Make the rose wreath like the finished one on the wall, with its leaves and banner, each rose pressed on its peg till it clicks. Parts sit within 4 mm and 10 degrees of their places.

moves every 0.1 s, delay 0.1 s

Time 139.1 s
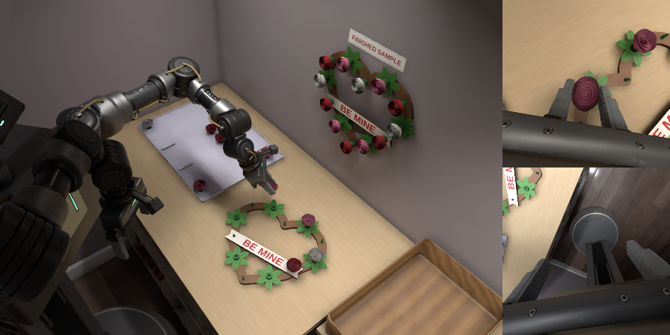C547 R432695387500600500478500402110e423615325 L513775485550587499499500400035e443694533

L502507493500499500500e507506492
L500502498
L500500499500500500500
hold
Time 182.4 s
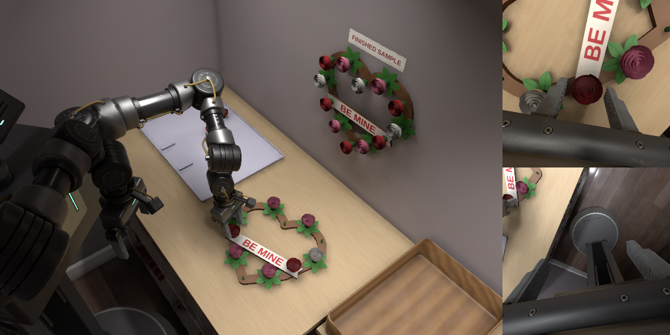C547 R432695387500600500478500402110e423615324 L481782452515598490444500417053e461690514

L529490537498480498500
L528496540498480497500
L526499543499480496500
L524499544500480496500
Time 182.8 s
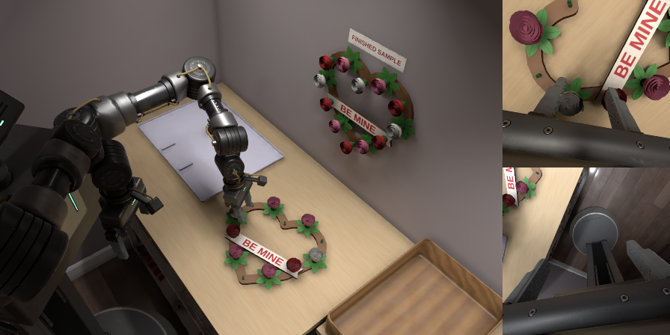C547 R432695387500600500478500402110e422615324 L491777465520598492466499406056e455686522

L522499546500480496500
L519499548500480496500e482498517
L516500550500480497500e483497515
L514500551500480497500
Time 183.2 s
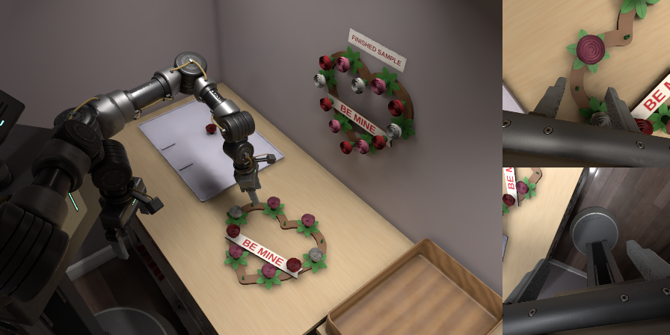C547 R432695387500600500478500402110e422615324 L500776484526596498494500400056e447686529

L510500552501480496500
L507499554501480496500
L504499556501480496500
L501499556502480497500
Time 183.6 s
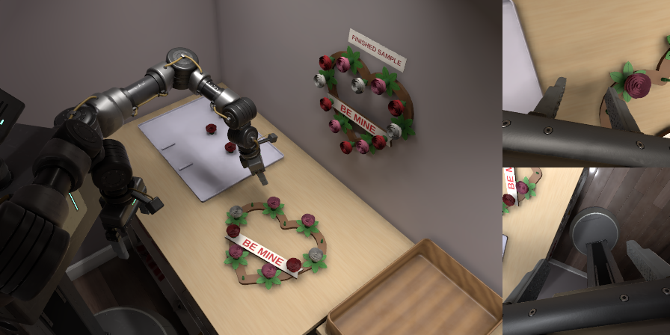C547 R432695387500600500478500402110e423615324 L505776505530595507522500403056e440686535

L497500558502480497500
L495499558502481497500
L491499560502480497500
L488499560502480496500
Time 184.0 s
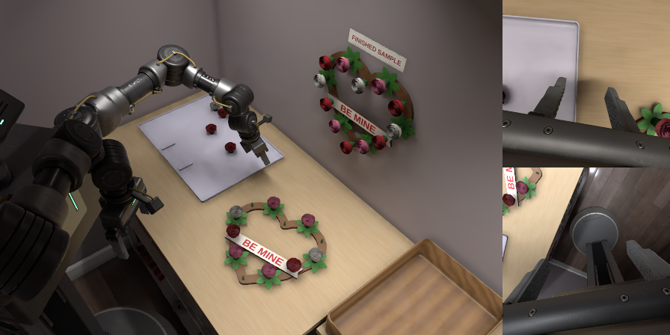C547 R432695387500600500478500402110e423615324 L505776529531594517548500412056e432687540

L484499560503480497500
L481499558503481497500
L477499558503481498500
L475499557503481498500
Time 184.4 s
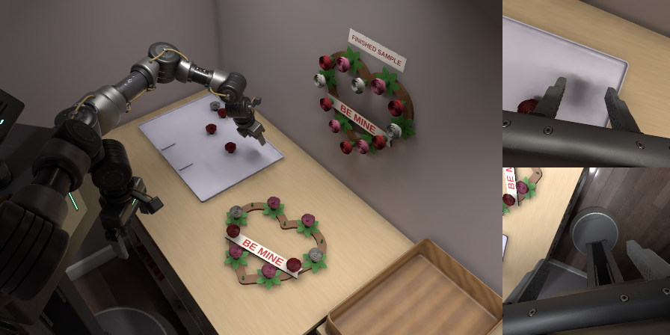C547 R432695387500600500478500402110e423615324 L499776553528592528571500429056e425687544

L472499555503481498500
L470499553503482498500
L467499552503482498500
L465500551503483499500
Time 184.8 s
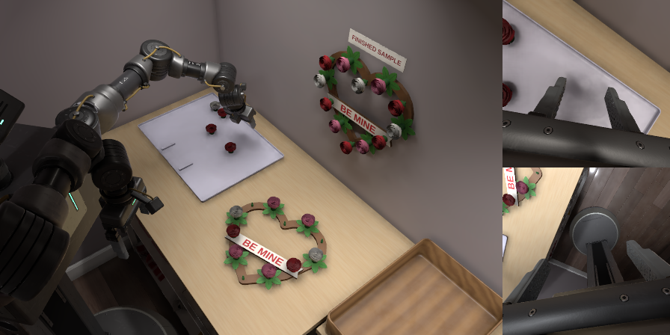C547 R432695387500600500478500402110e423615324 L488776576522590538587500450056e418686547

L463502549503483499500
L462504546503483499500
L463507541503485499500
L467510534503487499500
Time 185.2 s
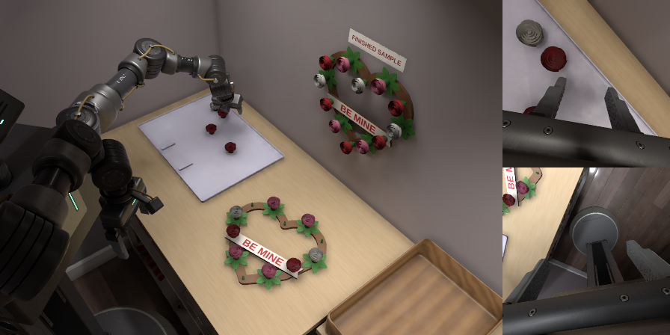C547 R432695387500600500478500402110e423615324 L473777596513588546596500473056e412686549

L476514523502491500500
L487514512
L495509505
L499503501500499500500
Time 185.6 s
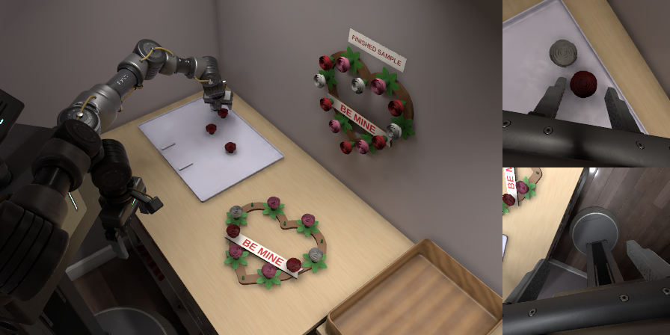C547 R432695387500600500478500402110e423615324 L463782607507587549599500485056e412687549

hold
hold
hold
L501509504
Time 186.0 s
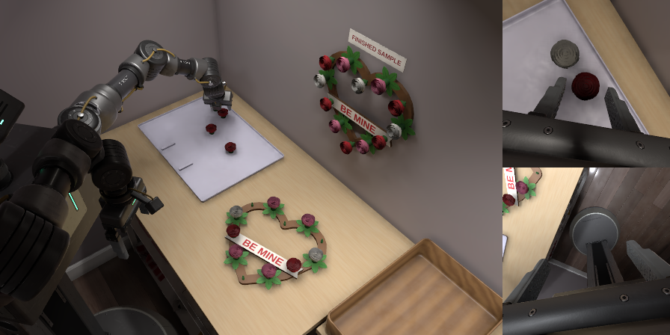C547 R432695387500600500478500402110e423615324 L463783607507587549599500486056e413688549

L502518508
L502521507
L501517503500500500481
L500510500
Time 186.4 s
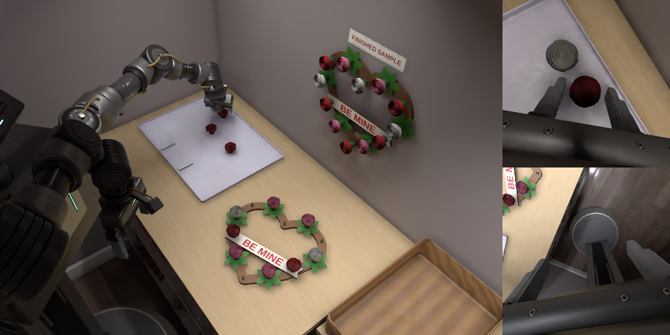C547 R432695387500600500478500402110e423615324 L464788609507587549599500486056e417691547

L499504499
hold
hold
L500500500
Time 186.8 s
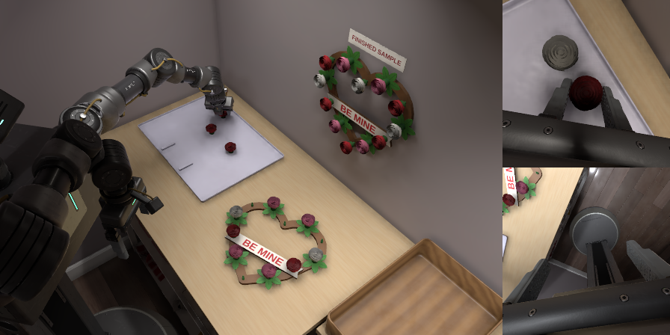C547 R432695387500600500478500402110e423615324 L464791609507587549599500486041e419693546

hold
hold
hold
hold
L500485500500500500497
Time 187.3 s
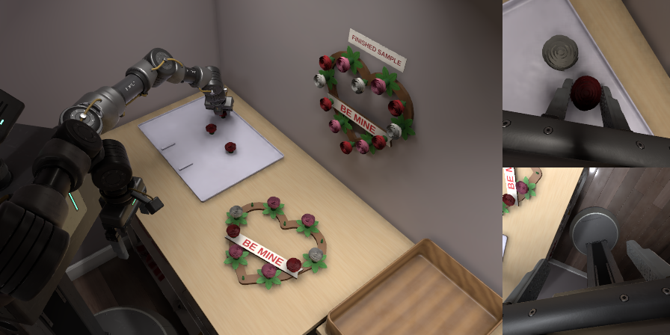C547 R432695387500600500478500402110e423615324 L464791609507587549599500486039e419693546

L502469498500501500500
L512459492500503500500
L524460482500506500500
L537470473500509500500
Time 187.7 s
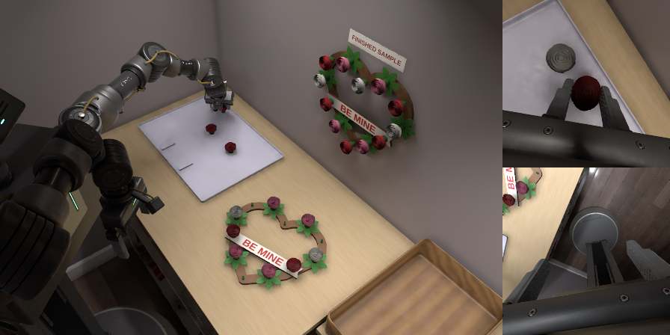C547 R432695387500600500478500402110e423615325 L465781608507587549599500485037e414688548

L544483467501511500497
L547494462500512500500
L546498460500512500500
L544500459500512500500
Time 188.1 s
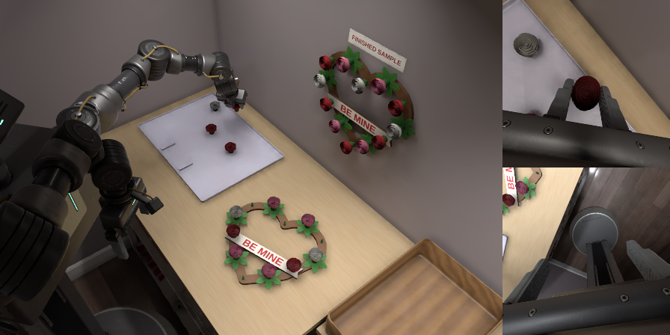C547 R432695387500600500478500402110e423615325 L482773595515587548596500470036e417687547

L543500458500512500500
L542500456500512500500e526502488
L542500454500512500497e526500487
L541499453500512500500
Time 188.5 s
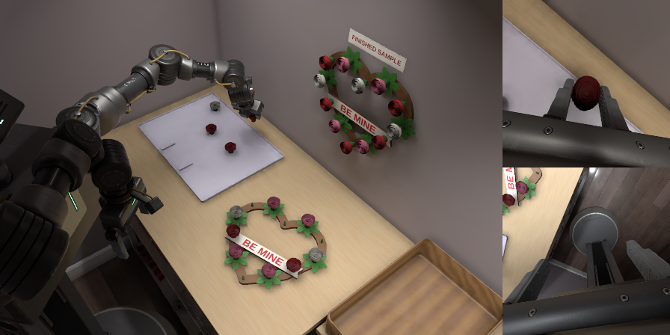C547 R432695387500600500478500402110e423615325 L499773579522587545589500455036e427689543

L538500453500512500500
L536500451500512500500
L534500451500512500500
L533500449500512500500
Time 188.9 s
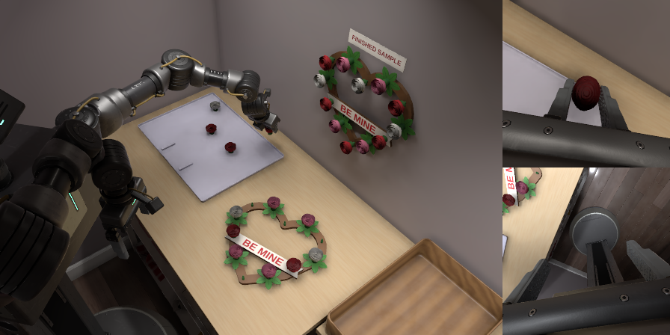C547 R432695387500600500478500402110e423615325 L515773559529587540580500440035e438690537

L532500448500512500500
L530500447500512500500
L529499446500512499500e524501478
L527499445499512499500e524498477
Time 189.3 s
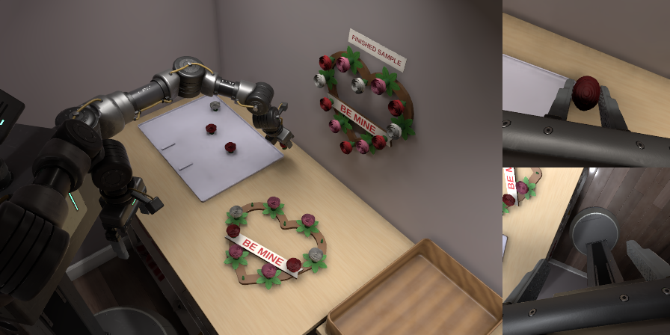C547 R432695387500600500478500402110e423615325 L528773538536587535569501428035e447691529

L525499445499512500500
L523500445500512500500
L522500444500512500500
L520500444500512500500
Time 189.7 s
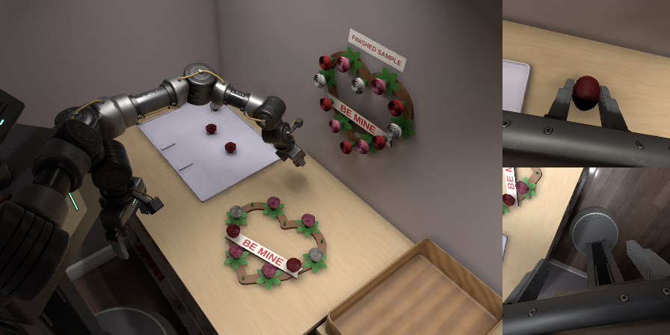C547 R432695387500600500478500402110e423615325 L538773515541587528556500417035e457691519

L519500441500512500500
L517500441500512500500
L515500440500512500500e519500469
L513500441500512500500e517498470
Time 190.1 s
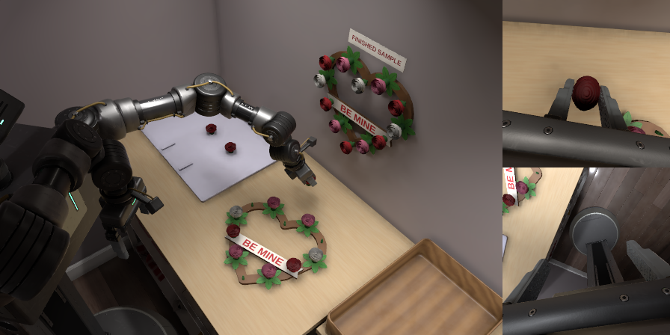C547 R432695387500600500478500402110e423615325 L546773492545587521541500409035e465693508

L512499441500512500500e516498469
L510500441500512500500
L507502441500512500500
L505505445499511500500
